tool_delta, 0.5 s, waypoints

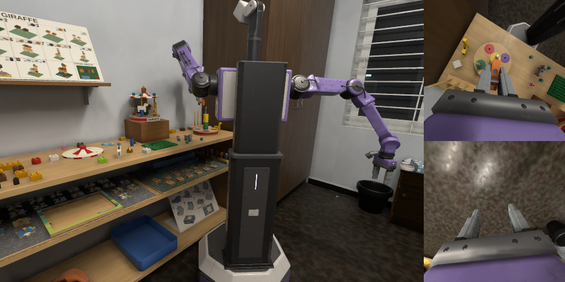R 925 468 1101, 0 100 0, -13 0 99, 60. L -78 107 1596, 43 88 -18, -38 -1 -93, 20. Base. Camera 1120, 1 24 97, 100 -3 0

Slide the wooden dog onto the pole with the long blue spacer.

R500500500 L491452548525501456480 B500500500
